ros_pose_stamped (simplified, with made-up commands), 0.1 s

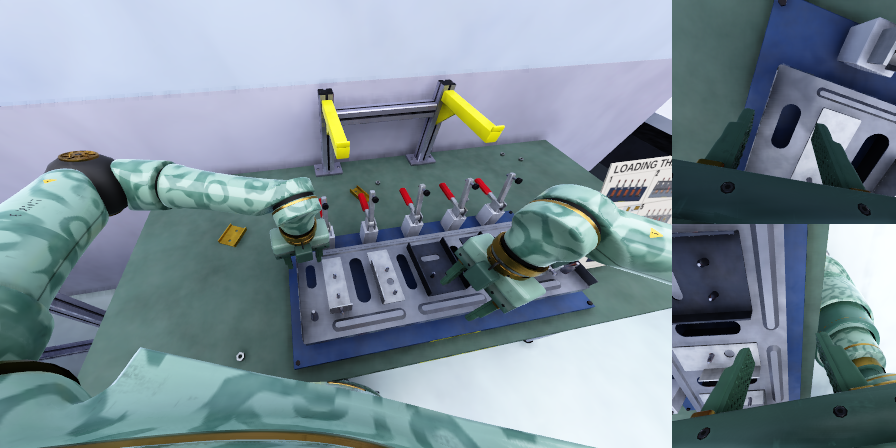R 323 -191 173, -11 17 -98, -86 -52 0, 62. L 377 133 117, 4 4 -100, 44 -90 -2, 58. Base. Head 10 52. Camera 132 13 591, 61 11 -79, 17 -98 0
right_pose: {position: {x: 0.3232, y: -0.1913, z: 0.1731}, orientation: {x: -0.866, y: 0.489, z: 0.088, w: 0.048}}
right_gripper: {position: 0.0616}
left_pose: {position: {x: 0.3766, y: 0.1326, z: 0.1170}, orientation: {x: -0.973, y: -0.228, z: -0.024, w: 0.015}}
left_gripper: {position: 0.0576}
base: {forward: 0.0000, left: 0.0000, turn_left: 0.000}
head: {pan: 0.175, tilt: 0.907}

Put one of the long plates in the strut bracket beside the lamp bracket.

right_pose: {position: {x: 0.3232, y: -0.1910, z: 0.1732}, orientation: {x: -0.866, y: 0.489, z: 0.088, w: 0.047}}
left_pose: {position: {x: 0.4171, y: 0.1647, z: 0.1035}, orientation: {x: -0.966, y: -0.253, z: -0.039, w: 0.019}}
